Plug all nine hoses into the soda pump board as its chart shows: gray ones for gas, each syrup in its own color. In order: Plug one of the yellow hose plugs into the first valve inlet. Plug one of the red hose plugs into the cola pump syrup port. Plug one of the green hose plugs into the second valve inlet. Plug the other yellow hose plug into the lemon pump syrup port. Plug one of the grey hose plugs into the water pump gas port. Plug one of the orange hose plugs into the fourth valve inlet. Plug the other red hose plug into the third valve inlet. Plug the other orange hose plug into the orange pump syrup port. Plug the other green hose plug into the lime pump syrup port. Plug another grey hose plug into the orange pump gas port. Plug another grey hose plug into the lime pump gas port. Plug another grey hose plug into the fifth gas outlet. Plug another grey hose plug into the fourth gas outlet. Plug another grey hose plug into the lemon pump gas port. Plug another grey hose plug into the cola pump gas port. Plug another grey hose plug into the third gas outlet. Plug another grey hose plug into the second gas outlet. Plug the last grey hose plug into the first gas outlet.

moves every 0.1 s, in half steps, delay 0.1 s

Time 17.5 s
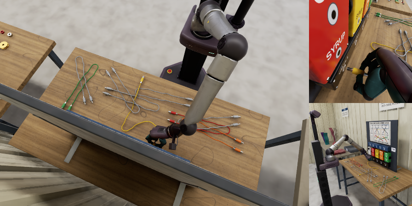C568 R499733283482589459409500541003t518533606i518557608m506545562r490544555l478542550e567629351

Rm500500501l500500501
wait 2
R498500501503498501500
R496502498506496499500e477502498
R494502494
R493500493e471502499
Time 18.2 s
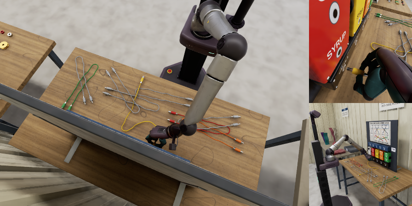C568 R499734283482590460409500540003t518533606i518557608m506545563r490544555l478542551e566629351

R496500493e480506498
R496498493
hold
Rt501507496i503487492
Rt501509495i503485490r500500501
